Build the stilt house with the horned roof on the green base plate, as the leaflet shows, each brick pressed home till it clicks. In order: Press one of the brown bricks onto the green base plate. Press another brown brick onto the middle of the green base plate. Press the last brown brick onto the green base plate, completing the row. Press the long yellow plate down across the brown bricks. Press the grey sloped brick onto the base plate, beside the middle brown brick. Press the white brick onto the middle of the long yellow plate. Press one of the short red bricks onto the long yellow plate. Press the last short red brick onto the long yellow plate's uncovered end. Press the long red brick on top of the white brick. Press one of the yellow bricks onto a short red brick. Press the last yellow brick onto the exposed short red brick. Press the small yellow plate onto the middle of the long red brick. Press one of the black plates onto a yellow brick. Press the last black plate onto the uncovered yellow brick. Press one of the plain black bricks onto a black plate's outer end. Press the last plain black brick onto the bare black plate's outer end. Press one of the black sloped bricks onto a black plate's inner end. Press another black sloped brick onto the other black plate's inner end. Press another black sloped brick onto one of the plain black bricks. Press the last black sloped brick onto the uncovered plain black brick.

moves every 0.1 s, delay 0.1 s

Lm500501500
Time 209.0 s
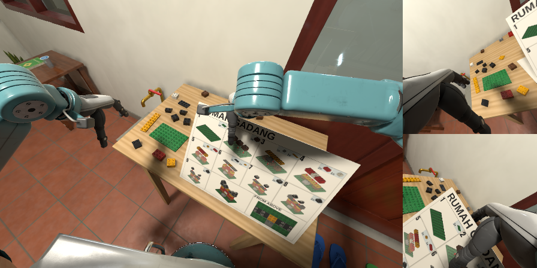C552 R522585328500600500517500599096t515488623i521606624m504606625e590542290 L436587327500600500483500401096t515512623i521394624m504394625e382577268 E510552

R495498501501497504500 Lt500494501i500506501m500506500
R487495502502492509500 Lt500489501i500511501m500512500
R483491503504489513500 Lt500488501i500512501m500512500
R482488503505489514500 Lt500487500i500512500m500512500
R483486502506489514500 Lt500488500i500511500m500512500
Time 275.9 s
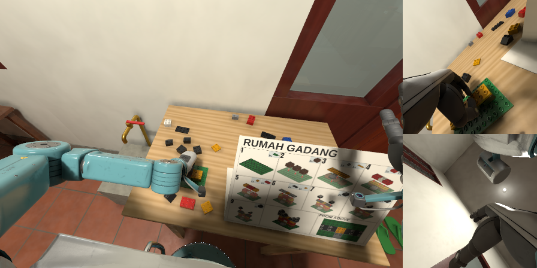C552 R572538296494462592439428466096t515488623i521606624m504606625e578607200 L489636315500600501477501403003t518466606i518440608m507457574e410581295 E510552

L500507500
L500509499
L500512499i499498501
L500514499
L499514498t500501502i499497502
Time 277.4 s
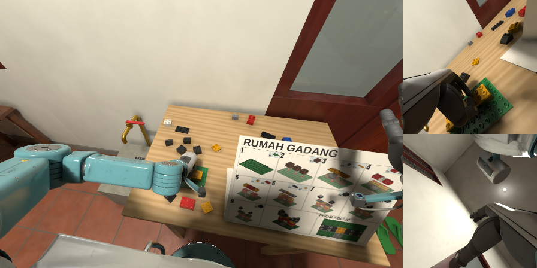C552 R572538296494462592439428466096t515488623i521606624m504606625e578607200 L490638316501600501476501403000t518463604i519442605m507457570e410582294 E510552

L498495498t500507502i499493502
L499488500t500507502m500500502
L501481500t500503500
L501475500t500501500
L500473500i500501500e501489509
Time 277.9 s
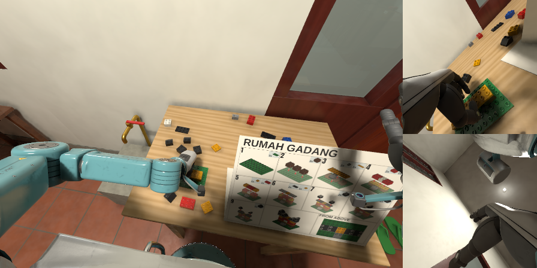C552 R572538296494462592439428466096t515488623i521606624m504606625e578607200 L489633315500600501476501403012t518472607i518434608m506457574e410581295 E510552

L500482501t500499500
L500493500
hold
hold
hold
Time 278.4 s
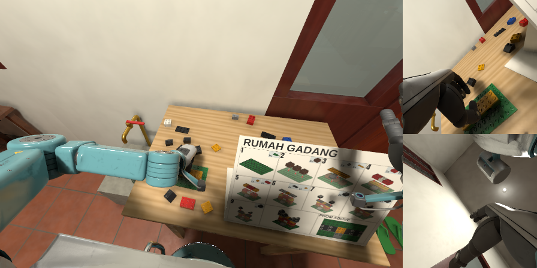C552 R572538296494462592439428466096t515488623i521606624m504606625e578607200 L489625315500600501476501403010t518471606i518435608m506457574e410578297 E510552

Lt500503504i499496506
Lt500513514i497484515
Lt500526518i497469516
Lt499534512i499466508
Lt500527503
Lt498514498
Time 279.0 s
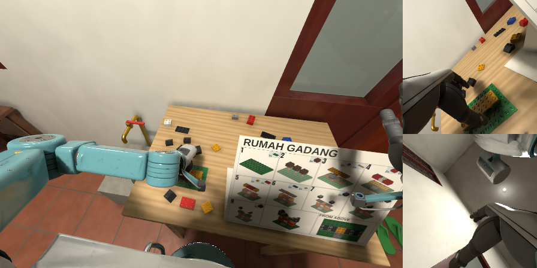C552 R572538296494462592439428466096t515488623i521606624m504606625e578607200 L489625315500600501476501403059t517502625i514399625m506457574e410578297 E510552

Lt498507498
Lt498503499
hold
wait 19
L490500510501505501500
L480499520502511501500t500492502i500503501
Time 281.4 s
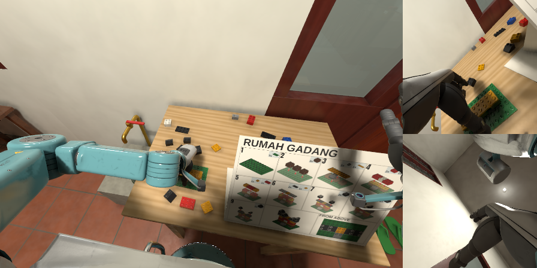C552 R572538296494462592439428466096t515488623i521606624m504606625e578607200 L489625315500600501476501403071t515512623i515395624m506457574e410578297 E510552

L474498526503514501500t500487502i500508502
L473497528503515501500t500484501i500511501
L473497529502516501500t500488500i500513501
L472497529502516502500t500491500i500511500
L472497528503516502500t500489500i500511500
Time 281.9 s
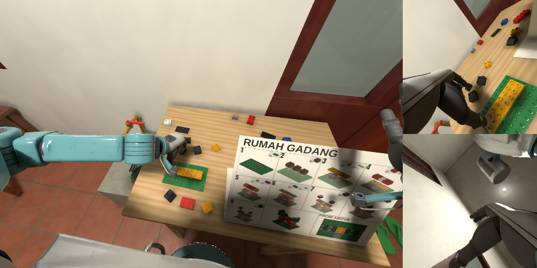C552 R572538296494462592439428466096t515488623i521606624m504606625e578607200 L477624328499600505453504412049t516496625i515407626m506457574e394566293 E510552

L472497528503516502500t500494500i500510500e481475492
L472497528502516502500t500496500i500509500
L472497529502516502500t500498500i500504500
L473497529503516502500i500503500
L473497529503516502500t500497500
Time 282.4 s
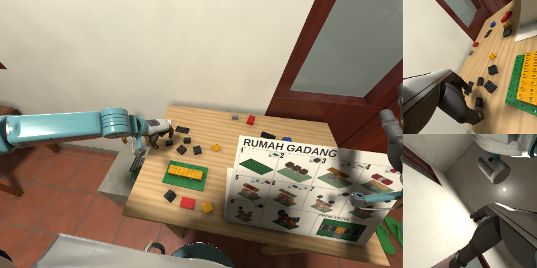C552 R572538296494462592439428466096t515488623i521606624m504606625e577607200 L460623345497599511427505432033t515487625i515422626m506457574e384553289 E510552

L472498528502516503500t500500499i500503500
L472499528502516504500t500495499i500507499m500500499
L473500529503516504500t500499500i500500499m500500501
L473502528503516503500i500498500m500500501
L474505526502515503500
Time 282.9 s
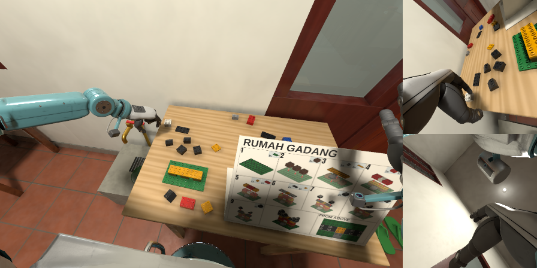C552 R572538296494462592439428466096t515488623i521606624m504606625e577607200 L447622359495599516412503453027t516483624i515427625m506457574e385549291 E510552

L479507522502514503500
L488505513501509502500
hold
L499500501
hold
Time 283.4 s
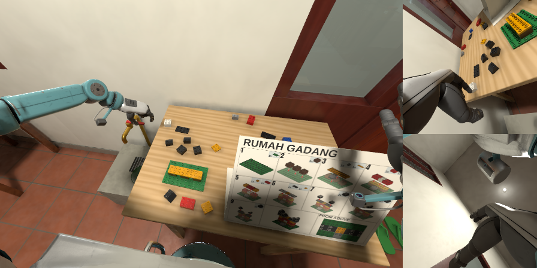C552 R572538296494462592439428466096t515488623i521606624m504606625e577607200 L438624368495598519404501471029t515484625i515423626m506457575e389553294 E510552

hold
B500500499
B503498492
B507496479
B511493465
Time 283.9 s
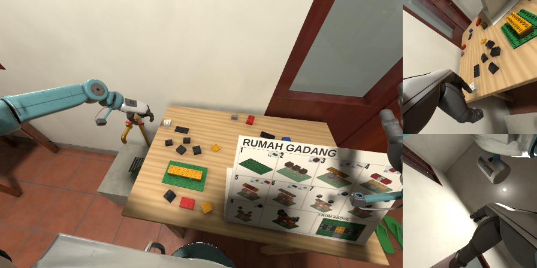C552 R572538296494462592439428466096t515488623i521606624m504606625e578607200 L438624369495598519404501471029t515484625i515423626m506457575e389553295 E510552

B515490452
L501500500 B518487442
B521486434
B522485430
B522485429
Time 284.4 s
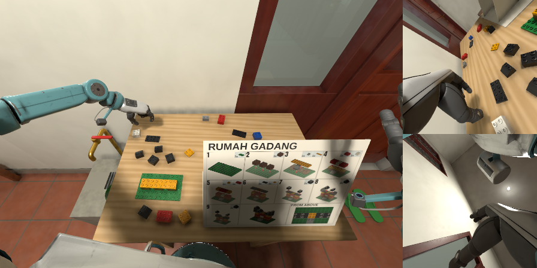C552 R572538296494462592439428466096t515488623i521606624m504606625e578607200 L438625369495598519404501471029t515484625i515423626m506457575e389553295 E510552

B521485432
B519486438
B516488446
B513491457
B509494471
